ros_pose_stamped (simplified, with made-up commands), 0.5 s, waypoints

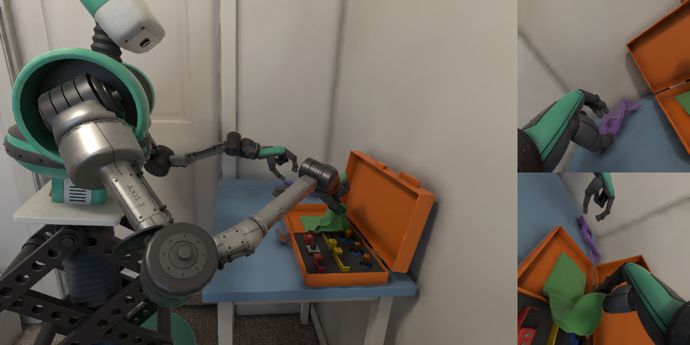R 606 -152 851, 53 6 -85, 37 88 29, 0, tips 14 36 126, 24 50 126, 7 50 127, -10 42 59, -21 41 53. L 582 123 863, 54 -7 -84, -84 -4 -54, 36, tips 15 -21 124, 24 -72 125, 6 -72 125, -10 -40 66, -21 -40 59. Base. Camera 187 -756 1175, 29 90 -31, 95 -30 3
right_pose: {position: {x: 0.6064, y: -0.1520, z: 0.8507}, orientation: {x: 0.224, y: 0.934, z: 0.095, w: 0.261}}
right_gripper: {position: 0.0000}
right_thumb: {thumb_x: 0.0144, thumb_y: 0.0357, thumb_z: 0.1261}
right_index: {index_x: 0.0240, index_y: 0.0498, index_z: 0.1256}
right_middle: {middle_x: 0.0074, middle_y: 0.0498, middle_z: 0.1270}
right_ring: {ring_x: -0.0100, ring_y: 0.0420, ring_z: 0.0586}
right_little: {little_x: -0.0213, little_y: 0.0409, little_z: 0.0533}
left_pose: {position: {x: 0.5817, y: 0.1228, z: 0.8627}, orientation: {x: -0.686, y: 0.671, z: -0.227, w: 0.168}}
left_gripper: {position: 0.0355}
left_thumb: {thumb_x: 0.0150, thumb_y: -0.0213, thumb_z: 0.1244}
left_index: {index_x: 0.0242, index_y: -0.0720, index_z: 0.1251}
left_middle: {middle_x: 0.0062, middle_y: -0.0718, middle_z: 0.1254}
left_ring: {ring_x: -0.0101, ring_y: -0.0400, ring_z: 0.0659}
left_little: {little_x: -0.0211, little_y: -0.0395, little_z: 0.0592}
base: {forward: 0.0000, left: 0.0000, turn_left: 0.000}

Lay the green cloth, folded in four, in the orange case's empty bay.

right_pose: {position: {x: 0.6086, y: -0.1419, z: 0.8500}, orientation: {x: 0.214, y: 0.940, z: 0.055, w: 0.260}}
right_gripper: {position: 0.0003}
right_thumb: {thumb_x: 0.0151, thumb_y: 0.0477, thumb_z: 0.1230}
right_index: {index_x: 0.0225, index_y: 0.0450, index_z: 0.1241}
right_middle: {middle_x: 0.0064, middle_y: 0.0439, middle_z: 0.1238}
right_ring: {ring_x: -0.0100, ring_y: 0.0417, ring_z: 0.0598}
right_little: {little_x: -0.0213, little_y: 0.0409, little_z: 0.0543}
left_pose: {position: {x: 0.5817, y: 0.1229, z: 0.8627}, orientation: {x: -0.686, y: 0.671, z: -0.227, w: 0.168}}
left_thumb: {thumb_x: 0.0149, thumb_y: -0.0218, thumb_z: 0.1244}
left_middle: {middle_x: 0.0062, middle_y: -0.0724, middle_z: 0.1255}
left_ring: {ring_x: -0.0102, ring_y: -0.0401, ring_z: 0.0654}
left_little: {little_x: -0.0216, little_y: -0.0396, little_z: 0.0587}
base: {forward: 0.0002, left: 0.0000, turn_left: 0.000}
